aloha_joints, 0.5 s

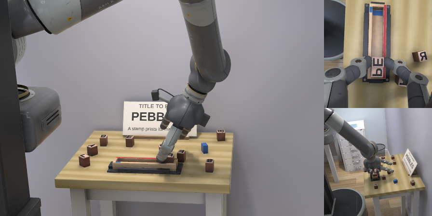R joints 78 60 40 101 -33 57 -49, 441 -271 53, 5 47 -88, 100 -2 5, 19, tips 0 -23 176, 30 126 155, 0 20 178, -30 126 155. Torso joints 808. Camera -920 -499 587, 95 16 -29, 16 -99 -3
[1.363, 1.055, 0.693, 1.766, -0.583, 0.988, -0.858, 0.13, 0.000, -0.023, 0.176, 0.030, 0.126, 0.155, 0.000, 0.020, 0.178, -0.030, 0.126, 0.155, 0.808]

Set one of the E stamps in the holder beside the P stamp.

[1.359, 1.065, 0.687, 1.762, -0.585, 0.980, -0.856, 0.17, 0.000, -0.030, 0.176, 0.030, 0.126, 0.155, 0.000, 0.025, 0.178, -0.030, 0.126, 0.155, 0.808]
